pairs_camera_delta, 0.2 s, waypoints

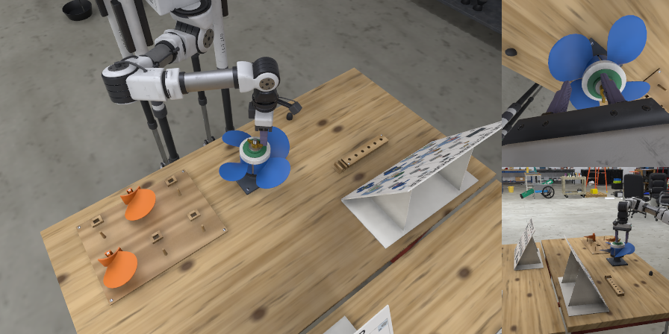R 41 -100 1027, 2 57 82, -10 82 -57, 55. Base. Camera 952, -1 -57 -82

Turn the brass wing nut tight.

position x=-11 y=+14 z=-10 rotation rx=+0.0 ry=-1.4 rz=-2.0 grip=+1 | base forward=+0 left=+0 turn_left=+0.0
